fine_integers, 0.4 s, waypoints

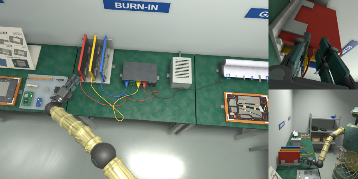R 1080 -38 96, 57 -82 0, 0 0 100, 23. Base. Camera 468 -171 1306, 31 -13 -94, -39 -92 0
108006,-3784,9557,15175,4753,4687,2250,0,0,0

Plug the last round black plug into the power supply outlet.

105587,-774,14242,15489,3638,5089,2250,1,0,-4
